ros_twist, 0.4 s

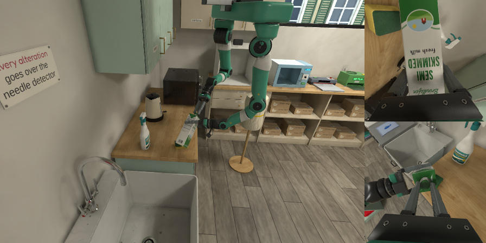R 209 -36 258, 57 44 -70, 43 -88 -21, 26. L 276 -7 190, 77 -59 -24, 54 43 72, 67. Base. Camera 644 1029 860, -26 -82 -51, -96 28 3

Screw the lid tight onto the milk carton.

right_twist: {linear: {x: 0.011, y: 0.006, z: -0.011}, angular: {x: 0.00, y: 0.00, z: 0.00}}
right_gripper: {position: 0.018}
left_twist: {linear: {x: 0.000, y: 0.000, z: 0.000}, angular: {x: 0.00, y: 0.00, z: 0.00}}
left_gripper: {position: 0.057}
cmd_vel: {linear: {x: 0.000, y: 0.000}, angular: {z: 0.000}}
